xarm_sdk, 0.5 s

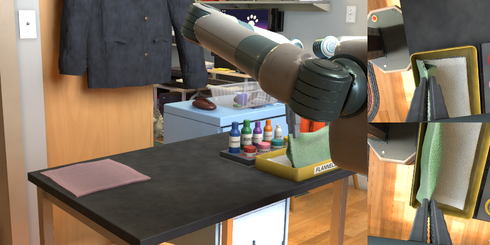R 417 -334 894, -15 0 -99, 99 0 -15, 5. L 417 -140 893, -15 0 -99, 99 0 -15, 5. Base. Camera -535 1108 1274, 75 -63 -22, -64 -77 1
right.set_servo_cartesian([417.1, -333.8, 893.8, -171.5, -0.1, 89.9])
right.set_gripper_position(32)
left.set_servo_cartesian([416.5, -140.4, 893.2, -171.4, -0.3, 90.0])
left.set_gripper_position(33)
base.move(0.0, 0.0, 0.0)

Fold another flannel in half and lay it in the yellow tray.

right.set_servo_cartesian([447.9, -333.9, 865.7, -168.3, 0.0, 89.9])
right.set_gripper_position(29)
left.set_servo_cartesian([447.8, -141.0, 864.8, -168.3, -0.3, 89.9])
left.set_gripper_position(31)
base.move(-0.1, 0.0, 0.0)
